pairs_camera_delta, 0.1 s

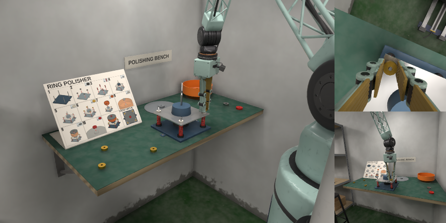R 183 -26 1337, -1 92 39, -54 33 -78, 27. Base. Camera 625, 1 -92 -39

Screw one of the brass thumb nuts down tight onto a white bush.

position x=+0 y=+0 z=+0 rotation rx=-0.1 ry=+16.5 rz=+7.0 grip=+12 | base forward=+0 left=+0 turn_left=+0.0
